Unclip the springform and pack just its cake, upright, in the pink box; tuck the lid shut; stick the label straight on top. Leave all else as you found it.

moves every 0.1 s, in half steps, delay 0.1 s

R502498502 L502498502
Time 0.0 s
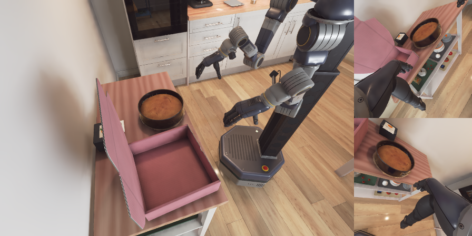C547 R537635449500600500401500514096t515488623i521606624m504606625r487607622l472604602e609633487 L559632366500600500599500486096t515512623i521394624m504394625r487393622l472396602e621638393

R502486502
R502468502
R502458502
R502454502
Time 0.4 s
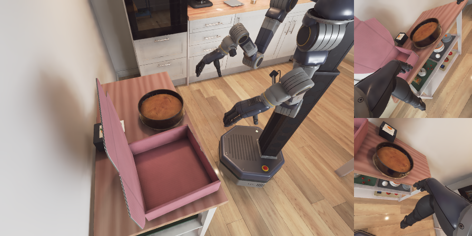C547 R537629449500600500401500514096t515488623i521606624m504606625r487607622l472604602e606631484 L559632366500600500599500486096t515512623i521394624m504394625r487393622l472396602e621638393

R502466502
hold
R502496502
hold
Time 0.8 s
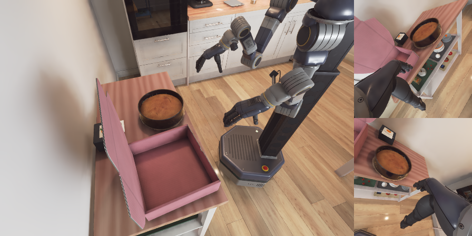C547 R537625449500600500401500514096t515488623i521606624m504606625r487607622l472604602e603629482 L559632366500600500599500486096t515512623i521394624m504394625r487393622l472396602e621638393

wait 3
R504500504
hold
R504498502
hold
hold
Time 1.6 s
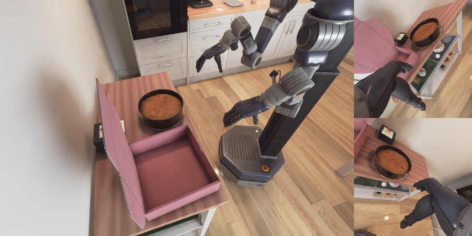C547 R538625450500600500401500514096t515488623i521606624m504606625r487607622l472604602e604629483 L559632366500600500599500486096t515512623i521394624m504394625r487393622l472396602e621638393

R502500502 L502500502
R502510502e500512500 L502510502e500512502
R502526502e500528500 L502526502e500528500
R502540502e502540500 L502540502e500540504
R502548502e504544504 L502548500e500542510
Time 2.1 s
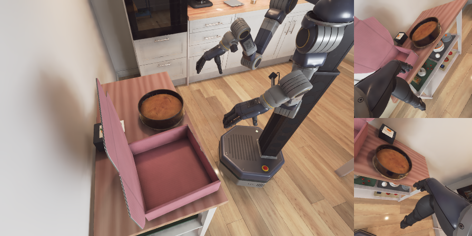C547 R538630450500600500401500514096t515488623i521606624m504606625r487607622l472604602e604635483 L559638366500600500599500486096t515512623i521394624m504394625r487393622l472396602e621643394

R502548502e504544504 L502546500e500542510
R502540502e500540500 L504540502e500540504
R502532502e496536496 L504532502e502538492
R502518502e492528494 L502518502e501532480
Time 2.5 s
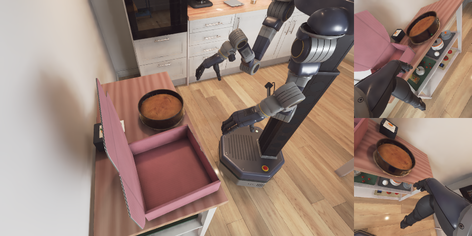C547 R538639450500600500401500514096t515488623i521606624m504606625r487607622l472604602e604644483 L559647366500600500599500486096t515512623i521394624m504394625r487393622l472396602e621652395

hold
hold
hold
hold
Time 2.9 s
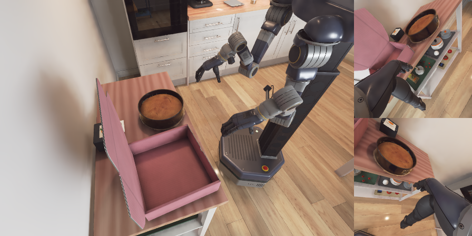C547 R538641450500600500401500514096t515488623i521606624m504606625r487607622l472604602e604645483 L559648366500600500599500486096t515512623i521394624m504394625r487393622l472396602e621654393

hold
B502501504
B508503515
B517506531
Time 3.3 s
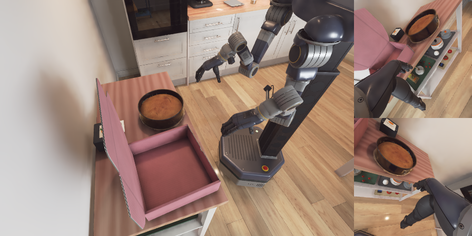C547 R537641449500600500401500513096t515488623i521606624m504606625r487607622l472604602e601646481 L559648365500600500599500487096t515512623i521394624m504394625r487393622l472396602e620654392

B525509546
B531511557
B534513564
B536514567
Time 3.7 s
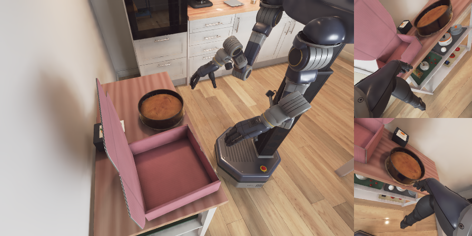C547 R526641430500600500400500498096t515488623i521606624m504606625r487607622l472604602e583646470 L561648350500600500600500502096t515512623i521394624m504394625r487393622l472396602e617654385

B535513566
B532512561
B527511551
B521508539
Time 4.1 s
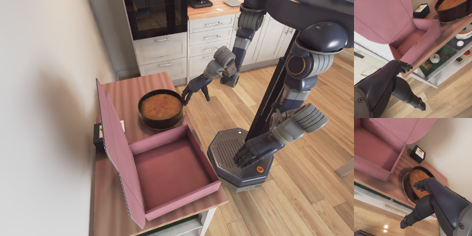C547 R516641400500600500403500477096t515488623i521606624m504606625r487607622l472604602e565646454 L567648330500600500597500523096t515512623i521394624m504394625r487393622l472396602e614654377

B513504524
B505501509
hold
hold
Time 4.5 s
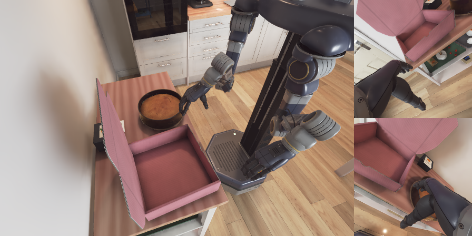C547 R515641393500600500404500472096t515488623i521606624m504606625r487607622l472604602e562646451 L568648326500600500596500528096t515512623i521394624m504394625r487393622l472396602e614654376

hold
hold
hold
hold
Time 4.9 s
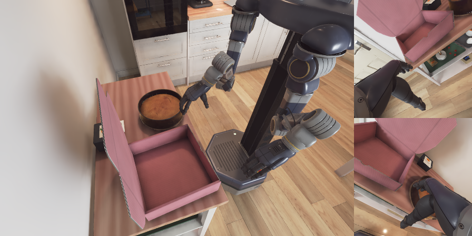C547 R515641394500600500404500472096t515488623i521606624m504606625r487607622l472604602e562646451 L568648326500600500596500527096t515512623i521394624m504394625r487393622l472396602e614654375

hold
hold
hold
hold
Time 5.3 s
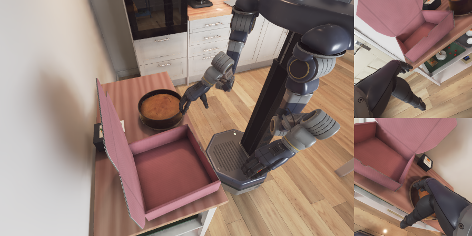C547 R515641394500600500404500472096t515488623i521606624m504606625r487607622l472604602e562646451 L569648326500600500596500528096t515512623i521394624m504394625r487393622l472396602e614654375

Ri499500500m500491500r500498500
Ri497500500m500470494r500475500l501490505
Ri495500500m501447474r501445484l504460505
Ri495500500m502448453r502440459l507438484
Rm502469456r502460446l506447457
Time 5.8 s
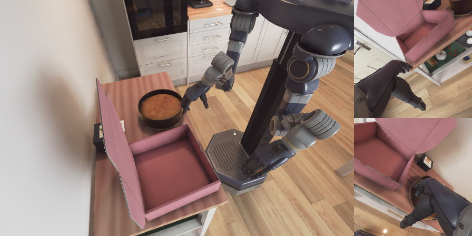C547 R515641394500600500404500472076t515488623i517605624m505554601r488554606l476564607e562646451 L569648326500600500596500527096t515512623i521394624m504394625r487393622l472396602e614654375

Rm501490474l503474455
Rl500497472
Rm500499498l500500493
Rm500500499r500500499l501500498
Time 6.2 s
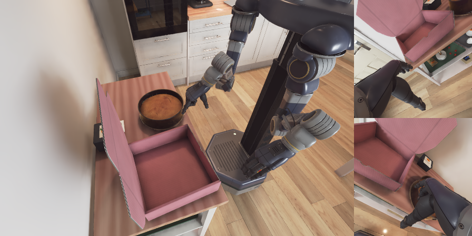C547 R515641394500600500404500472072t515488623i515605624m506544574r490540567l479539561e562646451 L569648326500600500596500527096t515512623i521394624m504394625r487393622l472396602e614654375

Rl501500498
Rl501500498
hold
Rl500500499
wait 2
R489486536492492494500t500504501i500491502 L473474521t500496501i500504501m500504500r500504500l500503502
R478476573484484486500t500512502i500490502 L441452542500500502500t500489501i500512501m500512500r500512500l500509505e503494450
R469482599478478483500t500511501i500491501 L420452556498500502500i500512501m500512500r500512500e498490440
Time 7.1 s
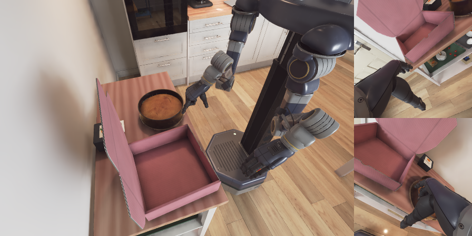C547 R513639399503600496405502468067t515490624i515601625m506544574r490540567l478539560e561647454 L564645329500600500596500527096t515510624i521397625m504396625r488396622l472397603e615653370

R463492615475474479500t500511500i500495500 L408460565498498504500t500487500i500512500m500512500r500512500l501509504e494486432
R459496623473472477500t500503500i500496500 L402466569t500488500i500511500m500512500r500512500l501510503
R461500617473472479500t500501500i500499500 L402472569500498504500t500487500i500511500m500512500r500512500l501509502
R472500589480478485500t500510501i500488501m500500499r500501498l500501499 L423480552t500486500i500511500m500512500r500512500l500513501
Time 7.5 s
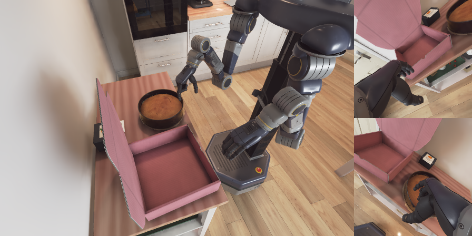C547 R506637423522595479414508450052t515501625i515593625m506544574r490540567l478539560e557649463 L543636343499600499596502528067t515494624i521413626m504412625r488412622l473410609e609649352

R482500561486486488500t500502500i500498500m501500500r500500499e469500539 L451488535500500504500t500494500l500508500
R485502546490488490500t500513500i500487500m500500499r500500499e468502563 L463492529500500504500t500489499i500505499m500502499r500505500
R487504546490488490500t500497499i500504499m500500501r500500501l501500501e474502567 L465492527t500499500i500503500m500503500r500503500l500502500
R485504548490490490500e478498563 L463490527500500502500t500497500i500504500m500504500r500504500l500503500
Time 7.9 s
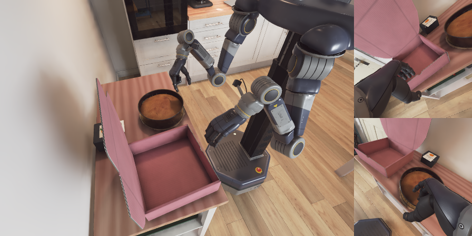C547 R502637437533590472422510439040t515509625i515584626m506544574r490540565l478540559e551649474 L531634351497600499596504529046t515482624i521423625m504421625r488422622l473420609e601645346

R482506557488488490500e478494569 L455490531t501491499i500506500m500503500
R476508571484484486500e476490581 L441488542500500504500t502473493i500515497m500507498
R472508583482482485500e476482589 L433488546t500494499i500504499m500502499
R469510597478478483500e475472601 L421486554498498502500t499509502i500496501m500500501
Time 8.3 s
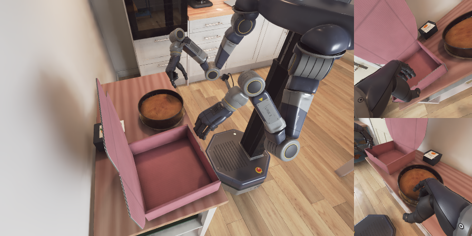C547 R497639450544583467430509429048t515504624i515590625m506544575r490540566l479539560e546646491 L519632359495600499596505529022t516466621i521433624m504427624r488425622l473423609e588640341

R463514613473474479500e469456615 L406486565498498504500i500491502
R461522615473474479500e467442611 L398486571m500499501
R465528601477476481500e467432595 L396486569500500504500t500503500
R472536571482482485500e468438567 L396486569500498506500
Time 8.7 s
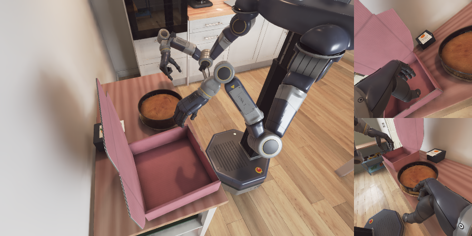C547 R490643474563568463447504415048t515504624i515590625m506544575r490540566l479539560e540634515 L498629373494600498595507530040t515480625i521426626m504425625r488425622l473423609e567630343

R479544539486490488500e471452537 L398486567498498506500
R484550508494494494500e478468517 L398488567
R490550486e484482504 L398488567500500506500
R495546476500500500500e490496492 L398490565500498506500e440456568
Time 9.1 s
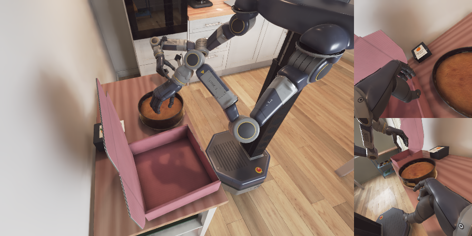C547 R485654480571560463454500411048t515504624i515590625m506544575r490540566l479539560e535627520 L471626392491600497595510530040t515481624i521426626m504426625r488425622l473423609e549618354

R497538476 L398490565500498506500
R499526482 L406498563
R502510492 L417510552498500504500
L439530538498500504500
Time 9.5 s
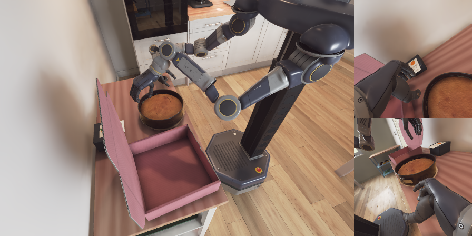C547 R484660477571560463454500411048t515504624i515590625m506544575r490540566l479539560e534628518 L452625405489599496594512531040t515481624i521426626m504426625r488425622l473423609e539607371

L461550521500500504500
L480566509
L496574498
L502568494
